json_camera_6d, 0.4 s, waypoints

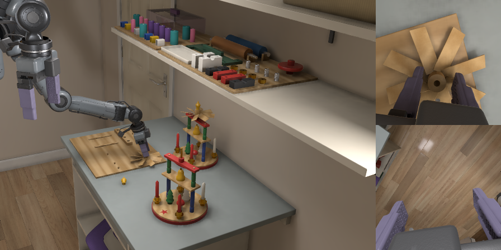R -336 -45 1001, -4 91 41, -23 39 -89, 94. L -204 131 2118, 24 88 42, 4 42 -91, 42. Base. Camera 1043, 4 -91 -41
{"right": {"position": [-0.336, -0.045, 1.001], "rotation": [0.972, 0.128, -0.195, -0.230, 0.389, -0.892], "gripper": 0.094}, "left": {"position": [-0.204, 0.131, 2.118], "rotation": [0.969, -0.236, -0.072, 0.035, 0.422, -0.906], "gripper": 0.042}, "base": [0.000, 0.000, 0.000]}

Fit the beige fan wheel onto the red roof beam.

{"right": {"position": [-0.336, -0.045, 1.001], "rotation": [0.972, 0.128, -0.195, -0.230, 0.389, -0.892], "gripper": 0.094}, "left": {"position": [-0.204, 0.138, 2.121], "rotation": [0.969, -0.238, -0.071, 0.038, 0.422, -0.906], "gripper": 0.042}, "base": [0.000, 0.000, 0.000]}
